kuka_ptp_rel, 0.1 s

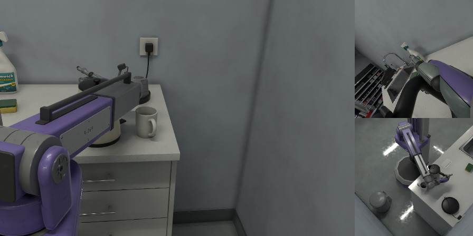R joints -67 80 222 82 -98 -11, 93 661 1058, -91 -40 -8, -40 92 -6, 0, tips 64 96 80, 21 41 80, 5 39 81, -11 43 86, -30 60 91. Torso joints 685. Camera 237 -609 1585, 16 88 -45, 99 -15 6

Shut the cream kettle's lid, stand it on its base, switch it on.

PTP_REL {A1 -0.73, A2 0.10, A3 7.4, A4 0.14, A5 0.70, A6 0.19}
SET_index({index_x 0.0, index_y -0.8, index_z -1.3})
SET_middle({middle_x 0.0, middle_y -0.8, middle_z -1.2})
SET_little({little_x 0.1, little_y -0.9, little_z -0.3})
